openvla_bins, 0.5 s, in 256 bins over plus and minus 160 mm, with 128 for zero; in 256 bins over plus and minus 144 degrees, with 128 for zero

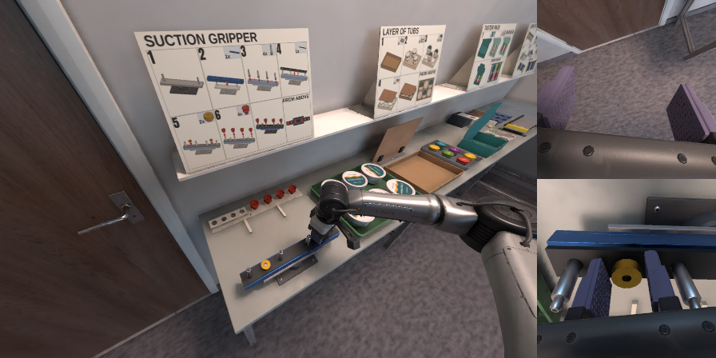R 175 184 600, 0 75 66, -75 43 -49, 37. L -472 296 67, -21 20 96, 97 12 19, 94. Base. Head -24 42. Camera 635, 0 -75 -67

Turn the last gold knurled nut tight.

128 128 128 128 119 120 0 128 128 128 128 128 128 255 128 128 128 128 128
